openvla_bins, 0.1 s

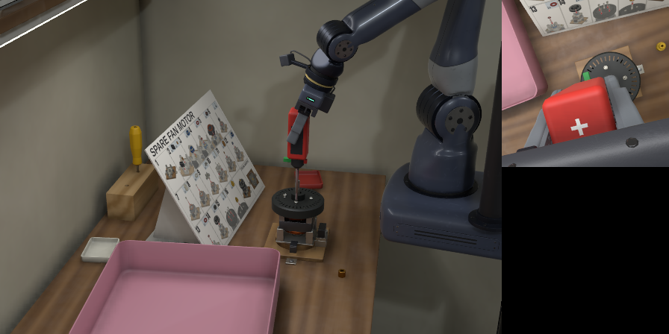R 95 -73 1686, -36 82 45, 21 -40 89, 42. Base. Camera 912, 0 -91 -41

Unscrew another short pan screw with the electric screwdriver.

128 123 126 128 128 128 74 128 128 128
